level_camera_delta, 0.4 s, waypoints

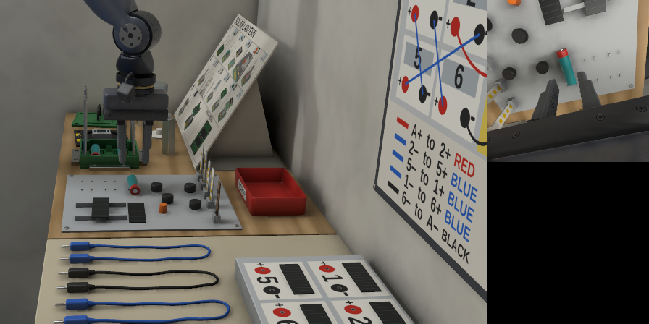R -170 416 1248, -1 100 0, -97 -1 -23, 31. Base. Camera 1283, 2 31 95, 100 -7 0

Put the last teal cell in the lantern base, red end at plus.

R500522500500500500500 B500500500
